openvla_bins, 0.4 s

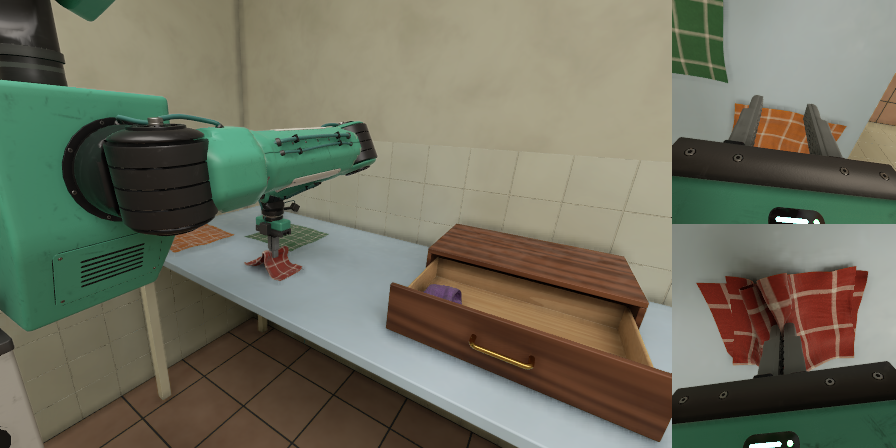R -205 97 1033, -4 95 30, 84 19 -51, 2. L -392 -65 1137, -3 95 31, -56 24 -79, 45. Base. Camera 462, 4 -95 -31

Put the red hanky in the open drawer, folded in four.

136 73 108 129 132 129 0 128 128 128 128 128 128 104 128 128 128
